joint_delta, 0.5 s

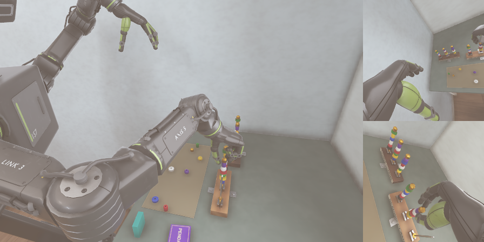R joints 84 37 -80 83 61 -66 40, 626 -165 140, 0 0 -100, 99 17 0, 20, tips 15 29 125, 24 65 125, 7 64 126, -10 41 66, -22 39 59. L joints 137 40 -89 102 -81 95 -117, 425 141 438, 0 0 -100, -100 0 0, 96, tips 15 12 123, 21 -106 124, 4 -106 125, -13 -107 122, -28 -104 102. Torso joints 378. Base. Camera 393 -632 544, 19 86 -47, 97 -24 -4

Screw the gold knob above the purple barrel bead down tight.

R500499499498501496497480t500508499i500490500m500492499r500499500l501499501 B500500500
